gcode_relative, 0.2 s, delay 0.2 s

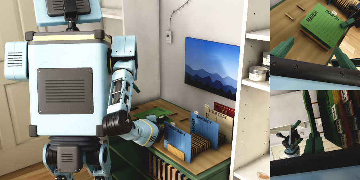R 176 -338 96, 97 24 -10, -9 -8 -99, 3. L 356 -246 177, -30 -65 -70, -91 41 1, 110. Base. Camera -1315 -407 817, 94 8 -34, 8 -100 -4

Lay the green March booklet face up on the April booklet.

T1 G91 G1 X0.1 Y0.0 Z-0.8 A0.0 B0.0 C0.0 S0.2
